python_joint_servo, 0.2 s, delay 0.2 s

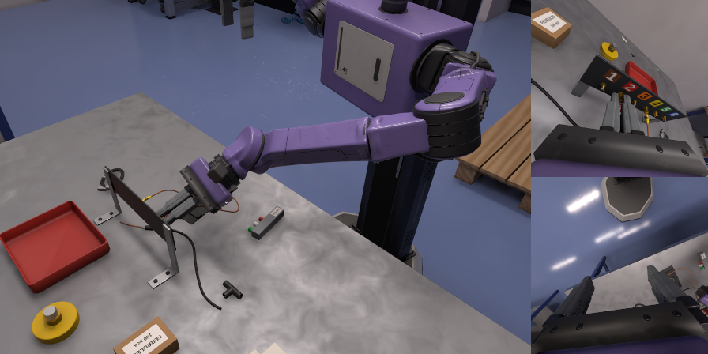R joints 154 42 61 107 97 118 -165, 393 -160 282, 0 0 -100, 0 100 0, 94. L joints 105 38 61 94 -138 -53 -40, 718 167 80, 90 -4 -44, 20 -85 49, 8. Torso joints 666. Base. Camera 826 745 623, -38 -68 -63, -87 49 -1
right.servo_j([2.686, 0.727, 1.060, 1.859, 1.701, 2.059, -2.876])
right.gripper.move(0.094)
left.servo_j([1.830, 0.661, 1.069, 1.642, -2.411, -0.919, -0.695])
left.gripper.move(0.008)
torso.move(0.666)
base.move(0.000, 0.000, 0.000)

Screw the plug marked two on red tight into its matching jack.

right.servo_j([2.685, 0.728, 1.058, 1.858, 1.700, 2.059, -2.879])
left.servo_j([1.930, 0.452, 0.950, 1.538, -2.080, -1.175, -1.039])
left.gripper.move(0.000)
